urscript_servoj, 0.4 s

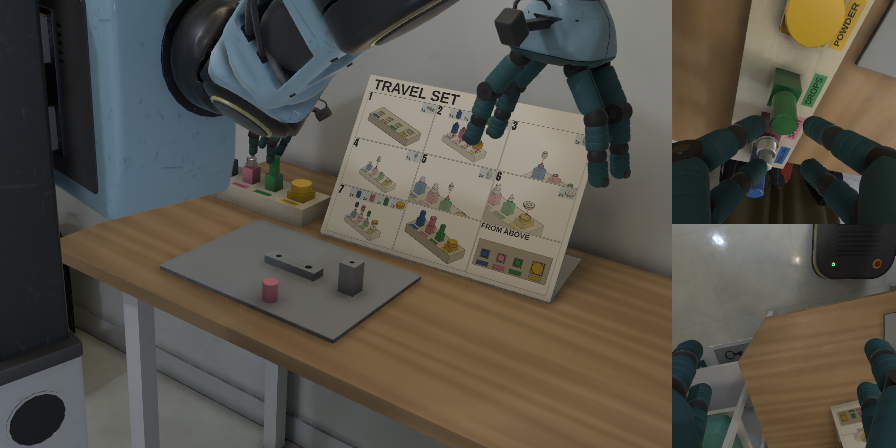R joints 50 129 -29 130 127 -94 -74, 259 -397 1137, 0 0 -100, 0 100 0, 112, tips 19 -66 131, 19 66 131, -19 66 131, -19 -66 131. L joints 81 41 -96 68 -102 90 -123, 538 340 873, -14 26 -96, -88 -47 0, 25, tips 18 21 131, 19 -20 131, -19 -21 131, -19 21 131. Torso joints 708. Base. Camera -348 -750 1350, 64 65 -41, 73 -68 6
servoj([0.8753, 2.2601, -0.5000, 2.2755, 2.2088, -1.6397, -1.2995]) # right
rq_move(0) # right
set_thumb([0.019, -0.066, 0.131]) # right
set_index([0.019, 0.066, 0.131]) # right
set_middle([-0.019, 0.066, 0.131]) # right
set_ring([-0.019, -0.066, 0.131]) # right
servoj([1.4105, 0.7152, -1.6765, 1.1865, -1.7725, 1.5765, -2.1457]) # left
rq_move(197) # left
set_thumb([0.018, 0.021, 0.131]) # left
set_index([0.019, -0.020, 0.131]) # left
set_middle([-0.019, -0.021, 0.131]) # left
set_ring([-0.019, 0.021, 0.131]) # left
set_torso([0.708])
set_base([0.000, 0.000, 0.0000])

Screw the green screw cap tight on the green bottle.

servoj([0.8760, 2.2606, -0.4995, 2.2755, 2.2098, -1.6404, -1.2995]) # right
servoj([1.3786, 0.6615, -1.5902, 0.9585, -1.5632, 1.6624, -1.3861]) # left
set_index([0.019, -0.021, 0.131]) # left
set_middle([-0.019, -0.020, 0.131]) # left
set_ring([-0.019, 0.020, 0.131]) # left
set_base([0.000, 0.000, -0.0001])
